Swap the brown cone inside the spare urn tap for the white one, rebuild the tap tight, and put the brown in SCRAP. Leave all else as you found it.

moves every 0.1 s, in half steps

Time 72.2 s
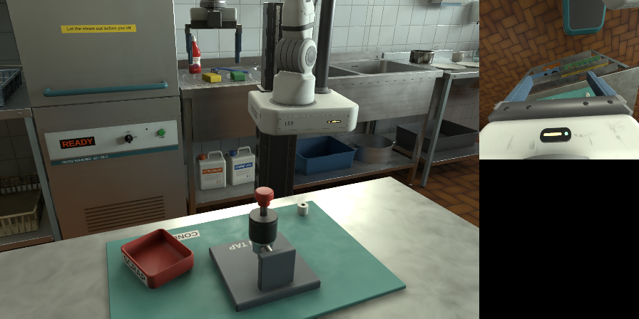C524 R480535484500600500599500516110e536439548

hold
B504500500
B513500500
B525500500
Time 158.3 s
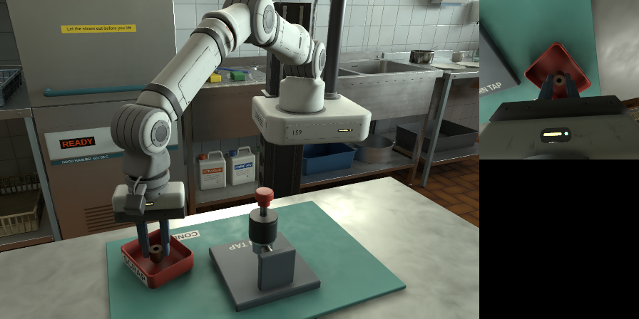C524 R460603376500600500401500486023e502507451

R500508500
R500502500
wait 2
R500502500500500500517
hold
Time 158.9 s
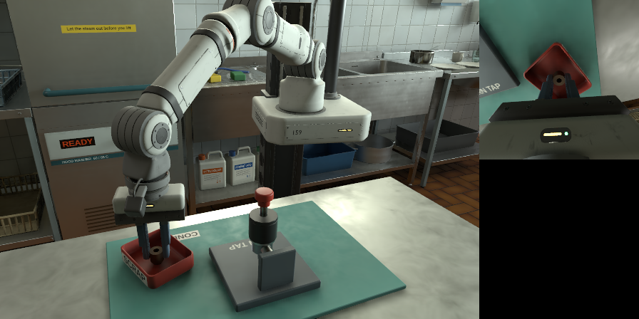C524 R460603376500600500401500486025e502508451

hold
hold
hold
hold
R498486501
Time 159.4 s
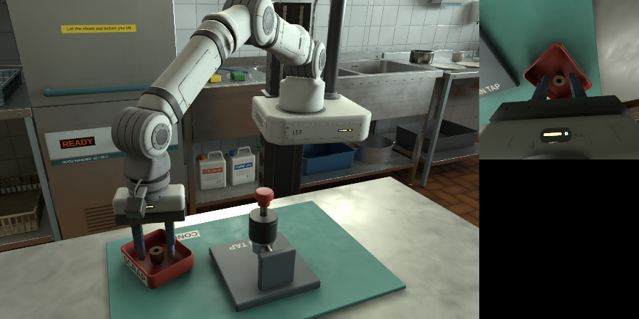C524 R460603376500600500401500486040e502508451

R498462501
R502432506
R508408516
R516396529500500500530
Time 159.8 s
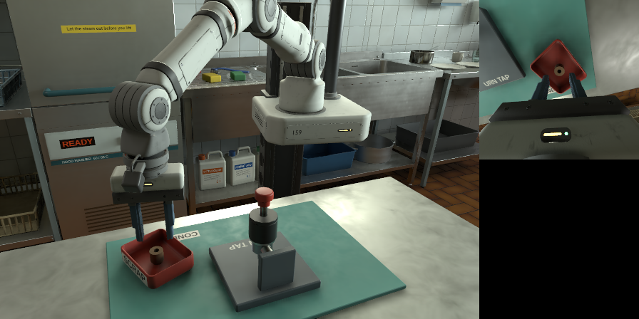C524 R461591377500600500401500486040e503499454

R524398543
R524418545
R520444538
R512470524
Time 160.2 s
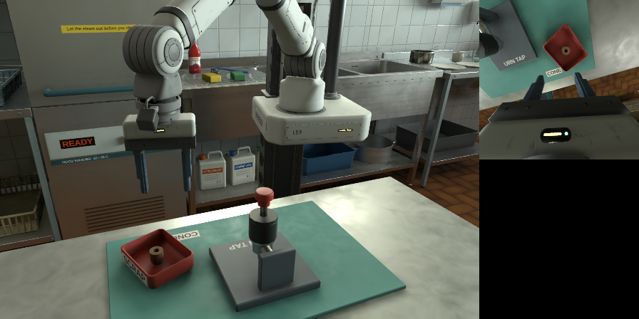C524 R466574386500600500401500486066e508482462

hold
R502498501
R500500500
hold
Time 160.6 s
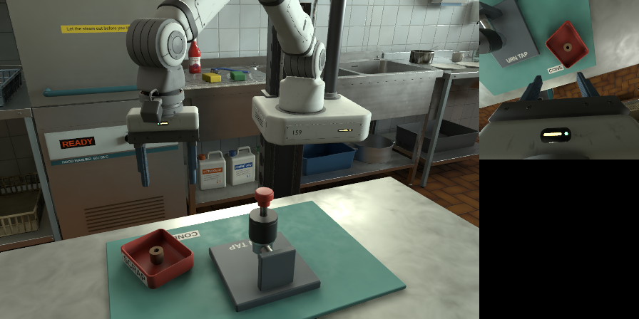C524 R466572387500600500401500486070e508480463

hold
hold
hold
hold
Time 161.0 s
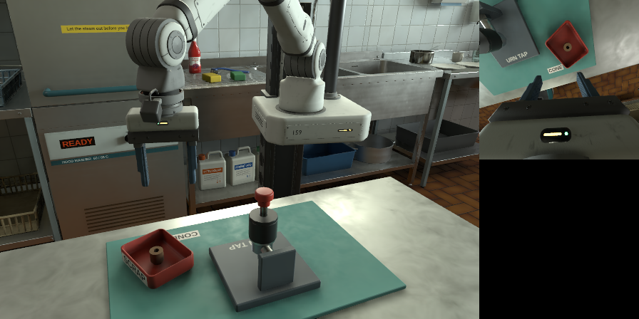C524 R466572387500600500401500486070e508480463

hold
hold
hold
hold
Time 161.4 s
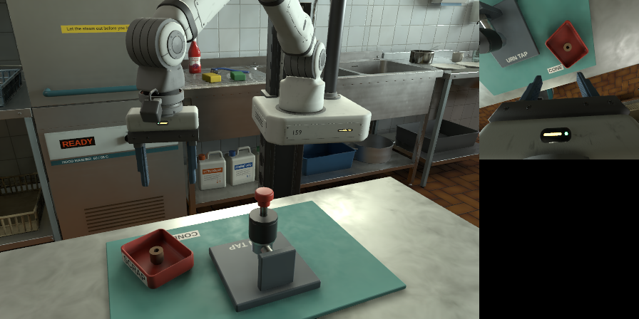C524 R466572387500600500401500486070e508480463

done
